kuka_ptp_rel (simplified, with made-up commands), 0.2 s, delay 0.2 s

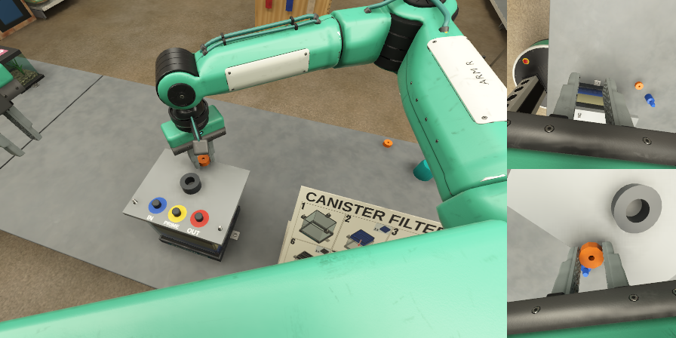R joints 95 15 -96 108 93 -84 -107, 464 38 197, -1 0 -100, -33 94 0, 26. L joints 112 67 -97 120 -76 97 -65, 471 331 317, -1 0 -100, 88 -48 -1, 28. Torso joints 656. Base. Camera 125 -12 635, 55 -11 -83, -19 -98 0

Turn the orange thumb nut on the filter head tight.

R: PTP_REL {A1 -0.09, A2 0.01, A3 -0.35, A4 -0.04, A5 -0.06, A6 0.39, A7 24.12}
R: GRIP(18.5)
L: PTP_REL {A1 -0.25, A2 0.06, A3 -0.15, A4 0.15, A5 -0.28, A6 -0.28, A7 0.03}
SET_torso({t1 2.9})
